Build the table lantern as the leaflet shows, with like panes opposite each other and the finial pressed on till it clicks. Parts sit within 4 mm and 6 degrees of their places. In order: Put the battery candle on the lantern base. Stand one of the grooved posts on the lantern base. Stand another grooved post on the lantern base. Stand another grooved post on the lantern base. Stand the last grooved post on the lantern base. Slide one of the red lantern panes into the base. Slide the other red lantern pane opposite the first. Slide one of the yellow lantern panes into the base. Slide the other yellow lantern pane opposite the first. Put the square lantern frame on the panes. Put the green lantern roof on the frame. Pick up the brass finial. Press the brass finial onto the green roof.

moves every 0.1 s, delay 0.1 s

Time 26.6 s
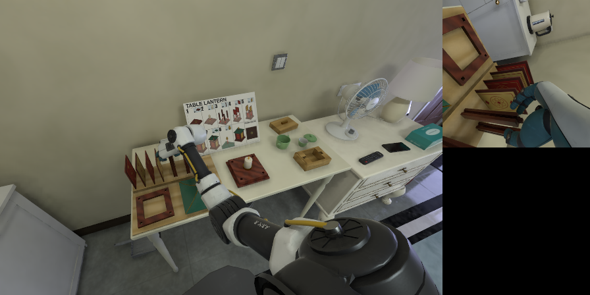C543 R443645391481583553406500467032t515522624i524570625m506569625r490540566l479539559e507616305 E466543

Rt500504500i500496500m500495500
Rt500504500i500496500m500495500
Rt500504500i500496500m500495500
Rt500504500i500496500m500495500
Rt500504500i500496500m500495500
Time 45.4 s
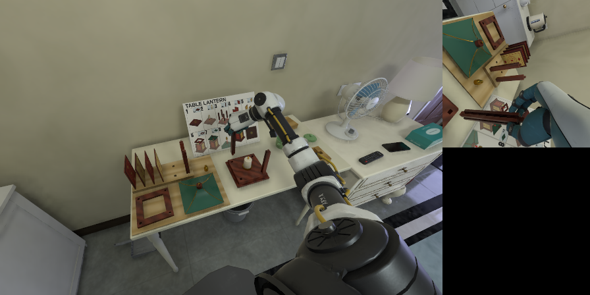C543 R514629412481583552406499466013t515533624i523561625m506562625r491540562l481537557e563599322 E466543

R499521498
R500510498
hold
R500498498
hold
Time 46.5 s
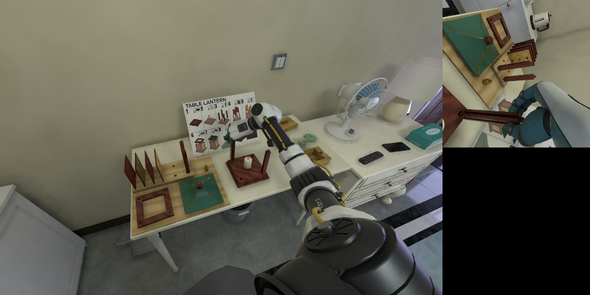C543 R514639412481583552406500467013t515533624i523561625m506562625r491540562l481537557e561603320 E466543

R500506498
R500508498
R499508498
hold
hold
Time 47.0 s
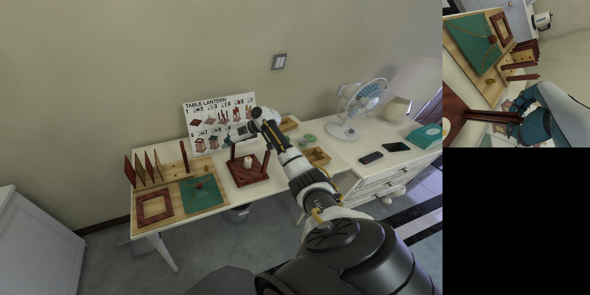C543 R514643412481583552406499466013t515533624i523561625m506562625r491540562l481537557e561604319 E466543

R500498499
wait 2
Rt500506498i499497499m500497499l500499501
Rt501500500i500499500m500499500l500500501
Rt500498500i500502500m500502500l500501500
Rt500496500i500504500m500505500l500501499
Rt500493500i500508500m500508500r500500501l500501500
Ri500506500m500506500r500500502l500501501
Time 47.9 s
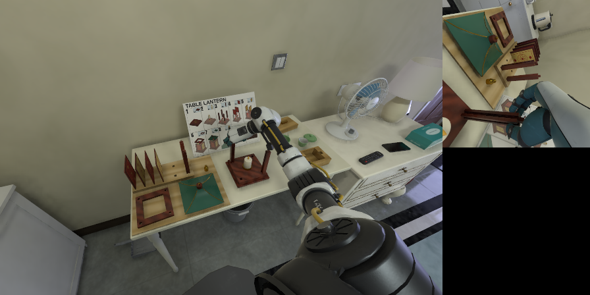C543 R514643412481583552406500467020t515530624i523564625m507565625r491540562l480537557e560604320 E466543

Rm500503500l500501502
Rr500500502l500501502
Rr500500502l500501501
hold
R500491498
R500481498r499500501
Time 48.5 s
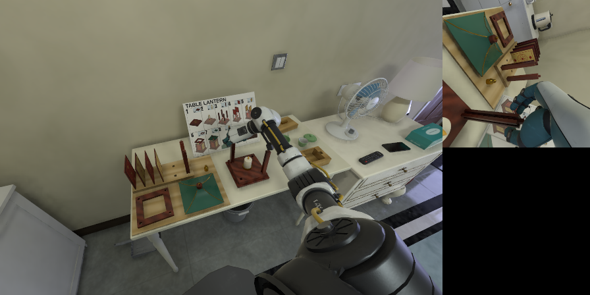C543 R514643412481583552406499467030t515524624i523569625m507569625r491540565l479539559e560604319 E466543

R499469498
R497460498
R489458496501500500500
R475464492502500500500
R461473488
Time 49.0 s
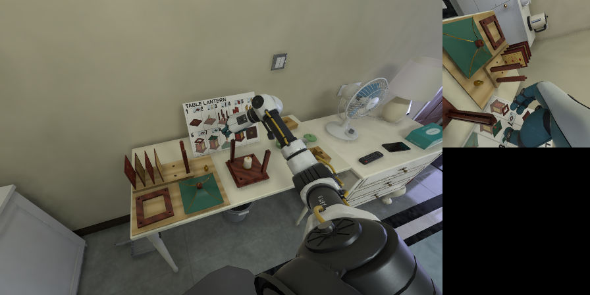C543 R511627411481583553406500467030t515524624i523569625m507569625r490540566l479539559e563601321 E466543

R451482485502500501500
R446488484502500501500
R445494483502500501500
R446499483502500500500
R445503483503500500500
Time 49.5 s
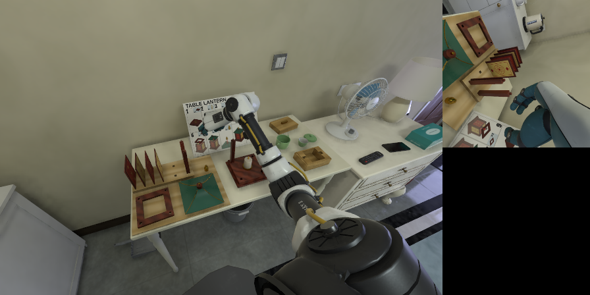C543 R486620404480581556406500467030t515524624i523569625m507569625r490540566l479539559e548608320 E466543

R446508484503500501500
R448514484
R457522486502500501500
R468530489
R482535493502500500500
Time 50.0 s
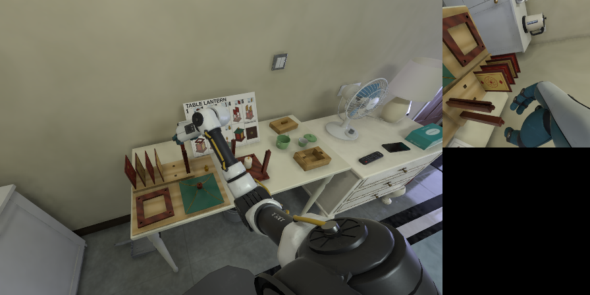C543 R461628397479578559406500467030t515524624i523569625m507569625r490540566l479539559e524616313 E466543

R493535496
R499531498
R500524499
R500514499
R499506498
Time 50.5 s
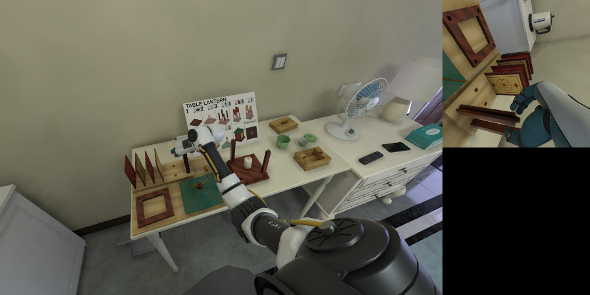C543 R458644396479578560406500467030t515524624i523569625m507569625r490540566l479539559e520620307 E466543

hold
hold
hold
R500497498t500505500i500496500m500495500
hold
R500497498i500496500m500495500
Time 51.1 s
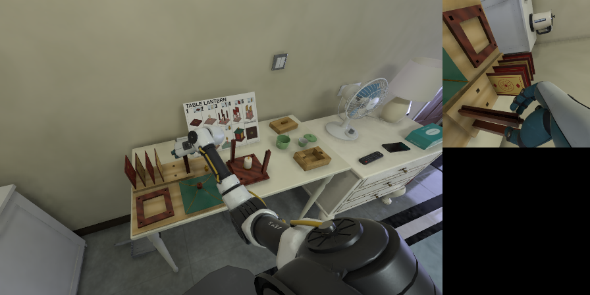C543 R458645396479578560406500467026t515527624i523567625m507567625r490540566l479539559e520620306 E466543

Rt500504500i500496500m500495500
Rt500504500i500496500m500495500
Rt500504500i500496500m500495500
Rt500499500i500496500m499500500
Rm500501500
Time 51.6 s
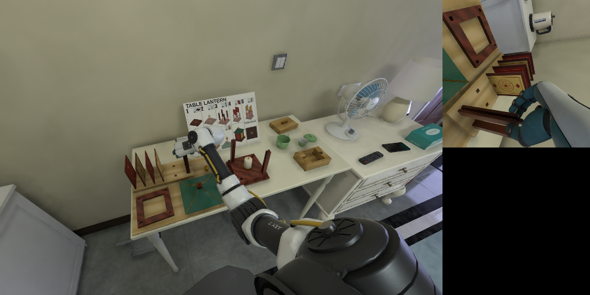C543 R458645396479578560406500467016t515531625i524562625m507561626r490540566l479539559e520620306 E466543

Rt500506499i500499500m500497499
Rt501513497i500498499m500494498r500501498l500501498
Rt502516495i499496498m500493497r500500497l500500497
Rt501514496i499495498l502498499
Rt501512496i499494498l501498499
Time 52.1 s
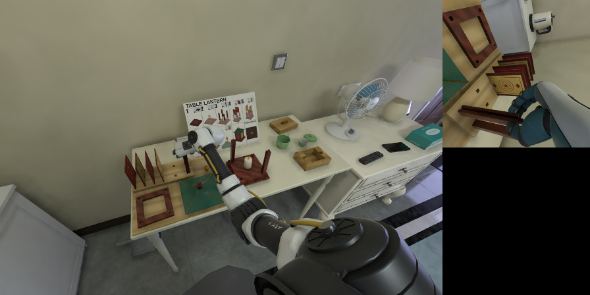C543 R458645396479578560406500467013t515533624i524561625m507561625r490540564l479539557e521620306 E466543

Rm499493497l501499500
Rl501499501
hold
hold
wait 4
R500490499
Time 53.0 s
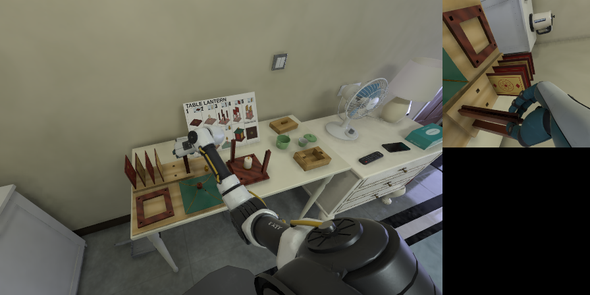C543 R458645396479578560406500467014t515533624i524561625m506561625r490540563l480537558e521620306 E466543

R500480499
R501469500
R502466502
R507466514
R514469527
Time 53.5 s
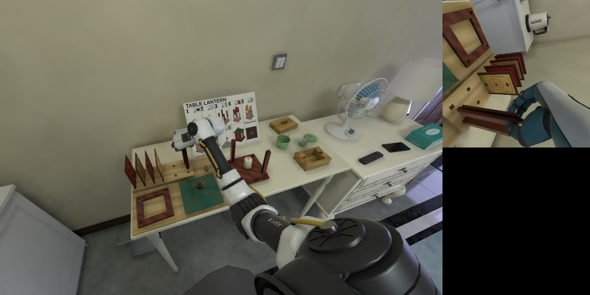C543 R458634397479577560406500467014t515533624i524561625m506561625r490540563l480537558e520618309 E466543

R523475537
R529481541
R535484541
R538486538
R542488533
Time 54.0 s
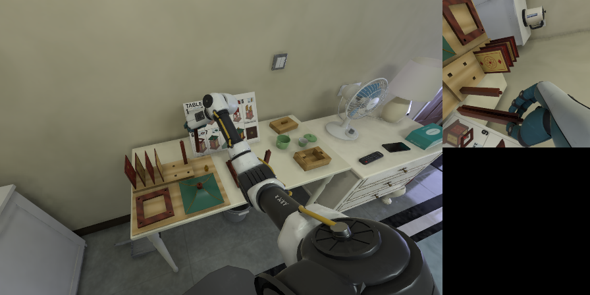C543 R472624417479578559406500467013t515533624i524561625m506561625r490540563l480537558e525605324 E466543

R545490530
R550492525
R552494519
R555496512
R556497506
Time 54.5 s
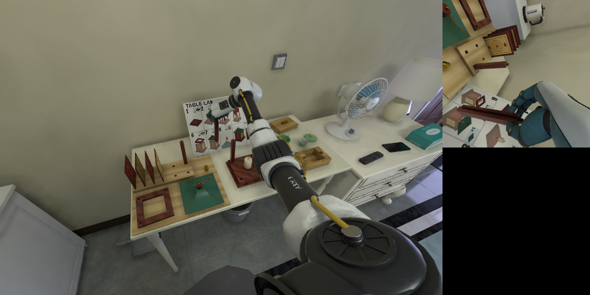C543 R497621431479578559406500466013t515533624i524561625m506561625r490540563l480537558e534590334 E466543

R556499500
R556502494
R556505487
R553506483
R550509479
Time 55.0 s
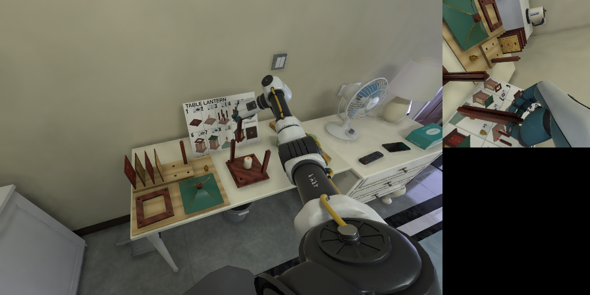C543 R525622430479578560406500467013t515533624i524561625m506561625r490540563l480537558e551586333 E466543

R544513478
R531520481
R518524487
R507525492
R502520496
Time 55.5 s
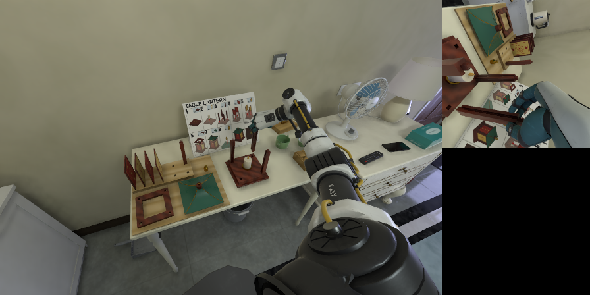C543 R542632422479577560406500467013t515533624i524561625m506561625r490540563l480537558e568590325 E466543

R499512498
hold
hold
hold
hold
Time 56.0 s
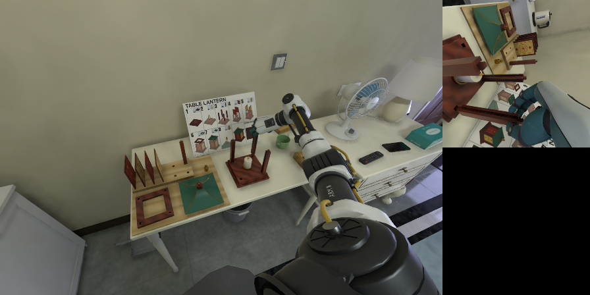C543 R542637422479578560406500467013t515533624i524561625m506561625r490540563l480537558e568591325 E466543

hold
hold
R498497497
hold
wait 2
R501500498500497500500
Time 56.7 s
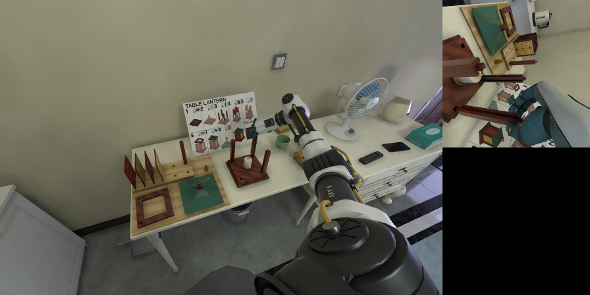C543 R542637422479578560406500466013t515533624i524561625m506561625r490540563l480537558e568591325 E466543

R501502497500494500500
R499502497500495500500
R499501497
R499502498
R500505497
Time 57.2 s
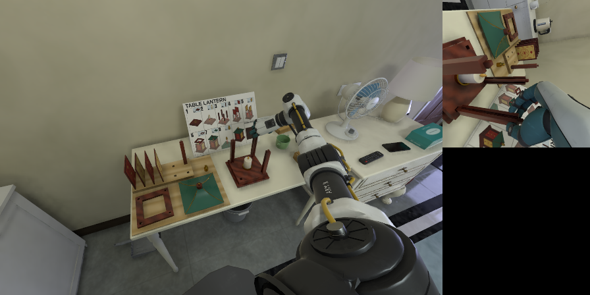C543 R542639422476578558408500461013t515533624i524561625m506561625r490540563l480537558e564589328 E466543

R499507497
R499507497
R499503497
R500500497
hold
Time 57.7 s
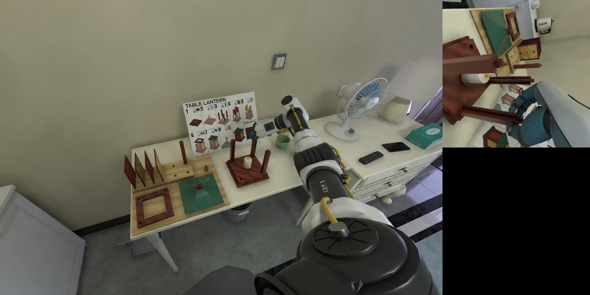C543 R542643422476578558408500461013t515533624i524561625m506561625r490540563l480537558e562589329 E466543

hold
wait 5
Rt500506498i500497499m500497498
R500498497t501500500i500499500m500499500
Rt500498500i500502500m500502500
Rt500496500i500505500m500504500
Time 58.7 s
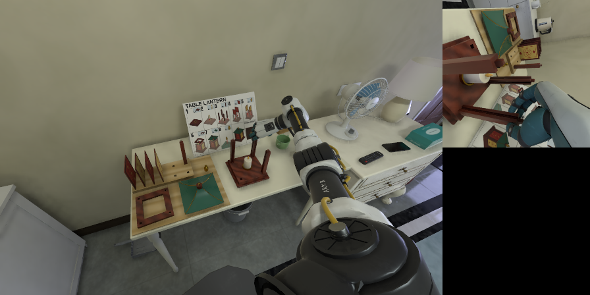C543 R542643422476578558408500461015t515531624i524561625m506561625r490540563l480537558e562589329 E466543

Rt500494500i500508500m500509500r500500501l500501500
Rt500494500i500506500m500507500r500500502
Rl499501500
Rt500499500
Rr500501501l500501501
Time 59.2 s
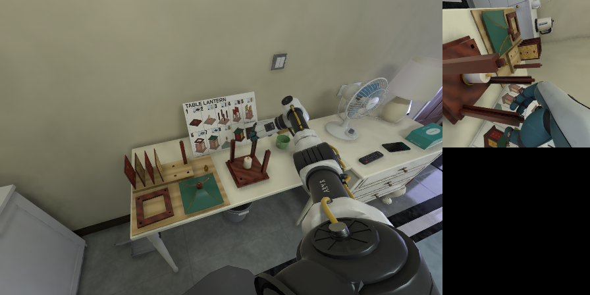C543 R542643422476578558408500461030t515524624i524569625m506569625r490540565l479538558e562589329 E466543

hold
R499492497
R499481497l500501501
R499469497
R498461496
R489461496
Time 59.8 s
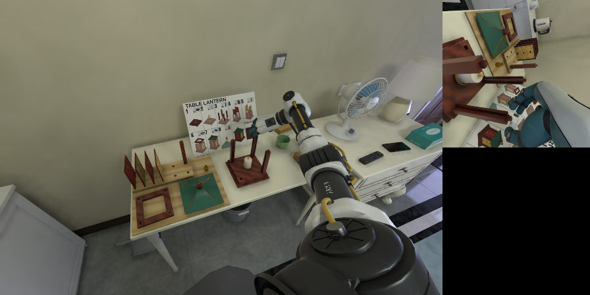C543 R542635422476578558408501461030t515525624i524569625m506569625r490541566l479539560e565589327 E466543

R474466495499500500500
R460474494499501500500
R451482493499501500500
R446487493499501500500
R444491493499501500500
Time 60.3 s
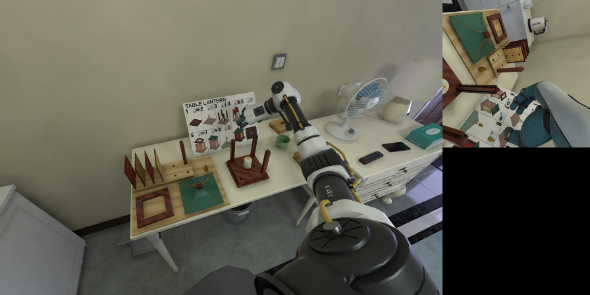C543 R525622420477579557407500462030t515525624i524569625m506570625r490541566l479539560e566591326 E466543

R444493492499501499500
R444495492498501499500
R444497492
R445499493499501500500
R445500493499502500500
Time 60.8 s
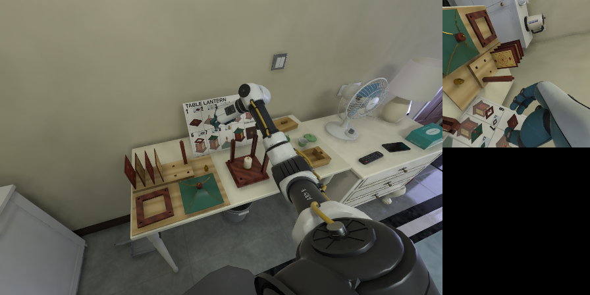C543 R497620416479581555407500464030t515525624i524569625m506570625r490541566l479539560e549599327 E466543

R445502492
R444504492499501500500
R446506492499501499500
R446509492499501499500
R448514492499501500500
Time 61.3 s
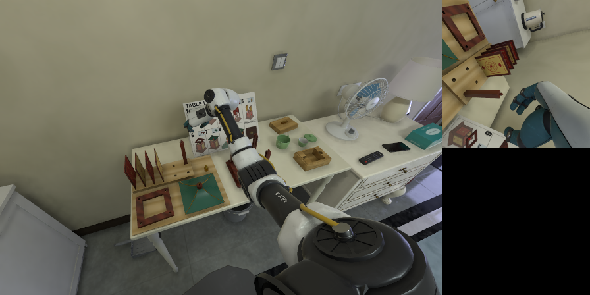C543 R469623413481582554406500466030t515525624i524569625m506570625r490541566l479539560e525602326 E466543

R456520494499501500500
R469527495
R482530496
R493532497
R499528498
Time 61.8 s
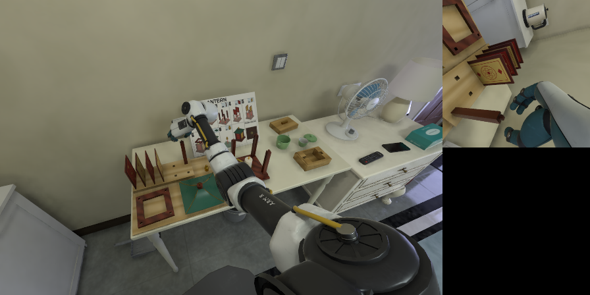C543 R453636412481583553406500467030t515525624i524569625m506570625r490541566l479539560e510601323 E466543

R501522498
R500513498
R499505498
R499499498500501500500
hold
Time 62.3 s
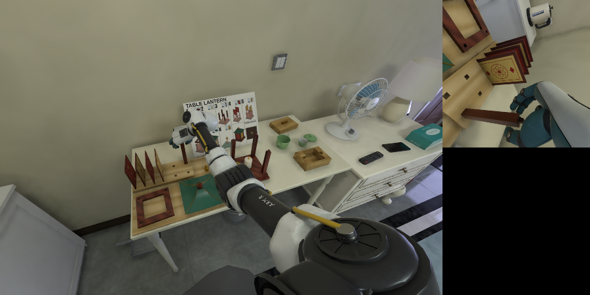C543 R452645411481583553406500467030t515525624i524569625m506570625r490541566l479539560e510602322 E466543

hold
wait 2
R500498499
R500498500
hold
hold
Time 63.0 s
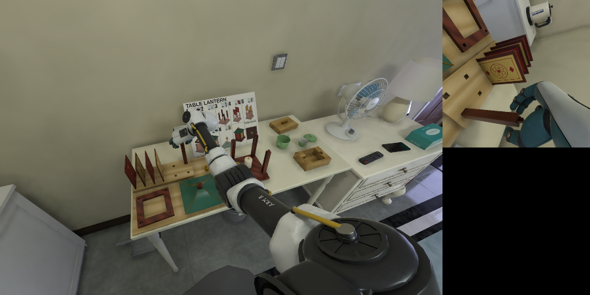C543 R453645412482583553405500468030t515525624i524569625m506570625r490541566l479539560e510602322 E466543

hold
R500497498t500504500i500495500m500495500
R500497497
Rt500504500i500495500m500495500
Rt500504500i500495500m500495500
Rt500504500i500495500m500495500
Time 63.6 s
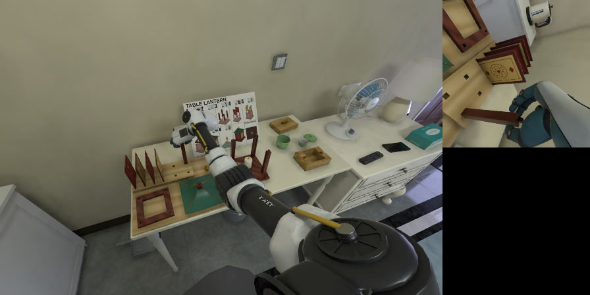C543 R453645412482583553405500468020t515529624i524564625m506564625r490541566l479539560e510602322 E466543

Ri500495500m500495500
Rt500499500m500498500
Rt500505499i499498499m500499499l500500499
Rt501511497i499497498m500497498r500500497l500500497
Rt501515496i499496498m500496498l501500497
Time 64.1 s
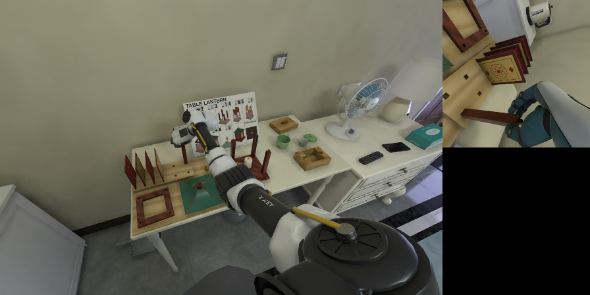C543 R453645412482583553405500468015t515530624i524560625m506561625r490541566l478539559e510602322 E466543

Rt501513496i499495498m500495498r500500497
Rt501511497l502499499
hold
hold
Rl501499500
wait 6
R500489498
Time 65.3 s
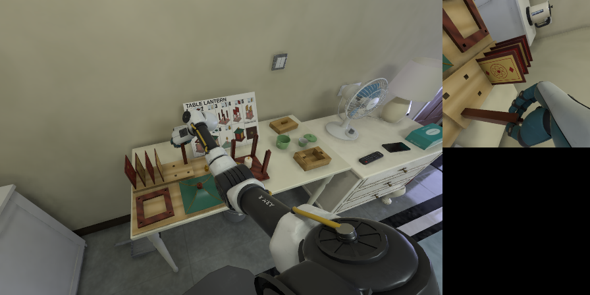C543 R453645411482583553405500468014t516532624i523561625m507561625r490540562l480538557e510602322 E466543

R500480498
R501469498500503500500
R502464497500507500500
R508467495500511499500
R515475491500515499500
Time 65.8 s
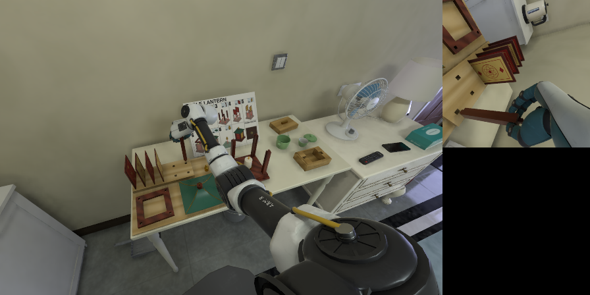C543 R453635411484583554404500472014t516532624i523561625m507561625r490540562l480538557e510603321 E466543

R522481489500518500500
R527484487500520500500
R530487487500520500500
R531491486500520500500
R531493486500520500500
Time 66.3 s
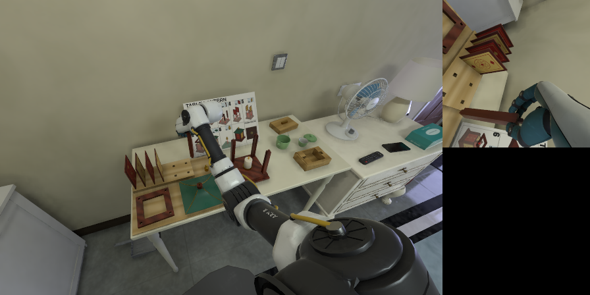C543 R465626407501583556400500503014t516532624i523561625m507561625r490540562l480538557e516613314 E466543

R530494486500520500500
R530495487500520499500
R531496486500520499500
R531497486500520499500
R532498487500521499500
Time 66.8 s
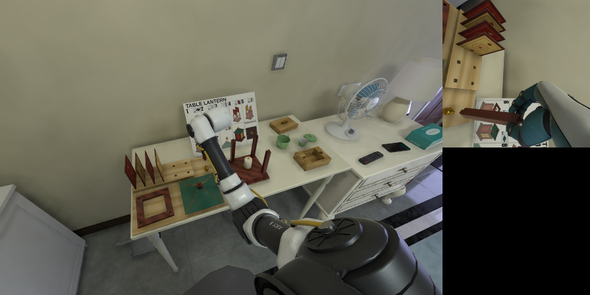C543 R482623400520583552407499537014t516532624i523561625m507561625r490540562l480538557e522621306 E466543

R532499487500521499500
R532500487501520500500
R531501487500520500500
R531502487500520499500
R531503487500520499500
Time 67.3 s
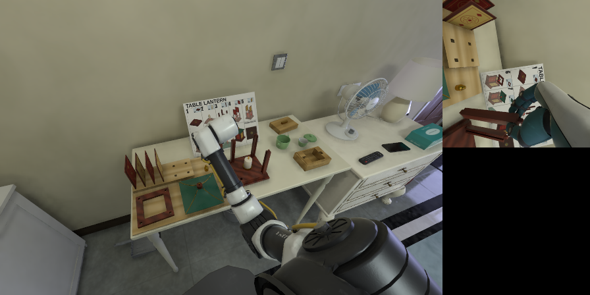C543 R499624394537583541427499568014t516532624i523561625m507561625r490540562l480538557e528626300 E466543

R531504488500520499500
R530507488500520499500
R530509488500520500500
R528514488500517500500
R525517490500513499500
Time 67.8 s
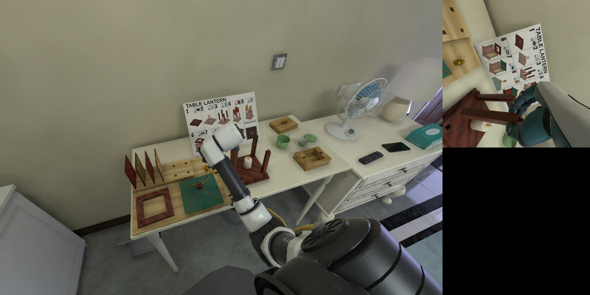C543 R516628388549583526455499589014t516532624i523561625m507561625r490540562l480538557e535628295 E466543

R517519493500508499500
R508518496500504500500
R502512498
R499503499
hold
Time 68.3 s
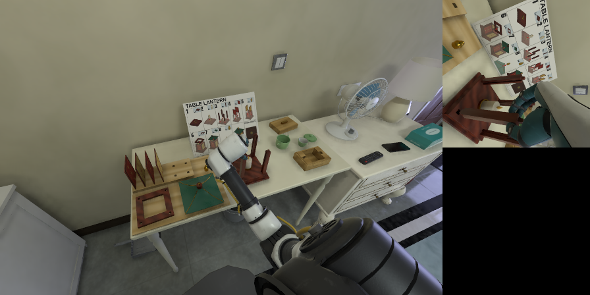C543 R524637385552583519467499594014t516532624i523561625m507561625r490540562l480538557e541630291 E466543

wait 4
R499499499
hold
hold
R499498499
hold
hold
R500500499
R500503499
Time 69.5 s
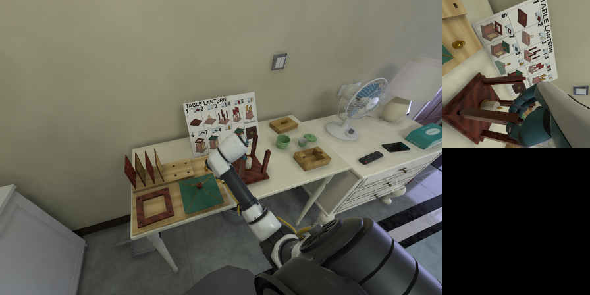C543 R523637385552583519467499594014t516532624i523561625m507561625r490540562l480538557e540630291 E466543

R500505499
R500505499
R500505499
R499506499
R499506499
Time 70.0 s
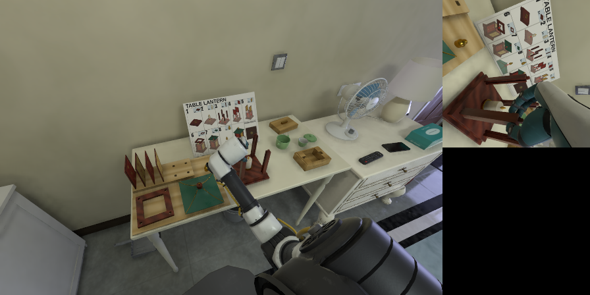C543 R524640385552583519467499594014t516532624i523561625m507561625r490540562l480538557e541630290 E466543

R499505499
R500503499
hold
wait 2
Rt500505499i500497499m500497499l500499500
R499498499t499500500i500499500m500499500l500500501
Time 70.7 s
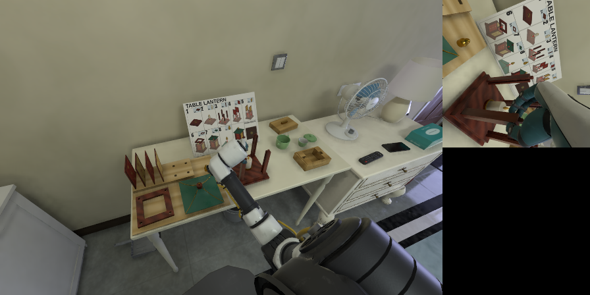C543 R524643385552583519467499594014t515532624i523561625m507561625r490540562l480538557e541631289 E466543

Rt500498500i500502500m500502500l500501500
Rt500496500i500505500m500505500l500501500
Rt500496500i500505500m500505500
Ri500504500m500505500r500500501
Rr500500502l500500501
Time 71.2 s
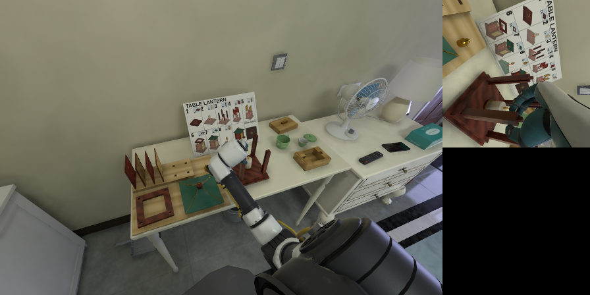C543 R524643385552583519467499594022t515528624i524565625m507565625r490540562l479538557e541631289 E466543

Ri500502500
Rr500500502l500501502
Rm499500500r500500502
R500492499
R499481499
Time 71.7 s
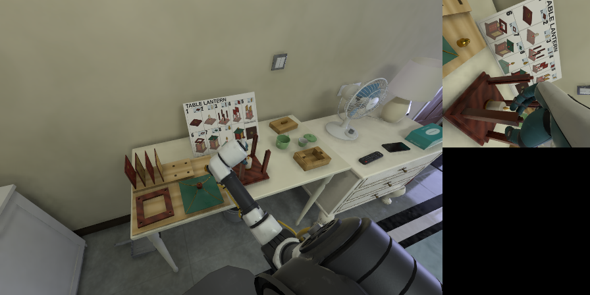C543 R524643385552583519467499594027t515526624i524568625m507568625r490540565l479539559e541631289 E466543

R493471499500499500500l500500501
R483467500500496500500
R471471500499491500500
R460478501499485500500
R453485501499482500500
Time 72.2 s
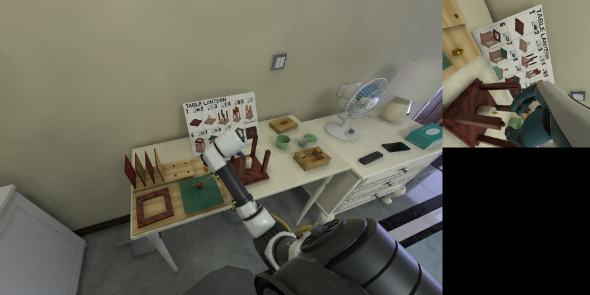C543 R518631385551583522462500592027t515526624i524568625m506568625r490540566l479539560e534629293 E466543

R451489501500480500500
R452492500500480500500
R453494500499480500500
R453495501499480501500
R453496501499480501500
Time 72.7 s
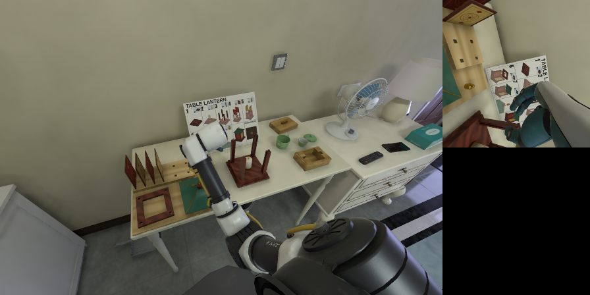C543 R493626386542583536433501574027t515526624i524568625m506568625r490540566l479539560e516627293 E466543

R453497501499480501500
R453498500499480501500
R453499500499480501500
R453500501500479501500
R454500501500480501500
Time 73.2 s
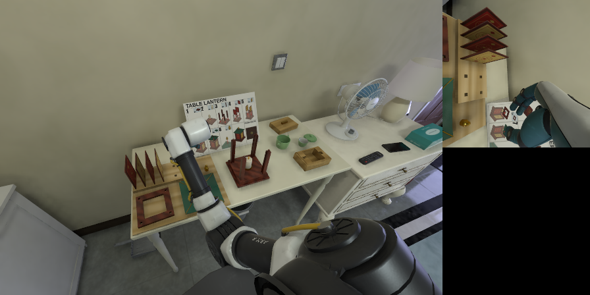C543 R469625388526585546411502546027t515526624i524568625m506568625r490540566l479539560e504622294 E466543

R454501501499480501500
R453502501499480501500
R453504501499479500500
R454505501499480500500
R454506501499480501500
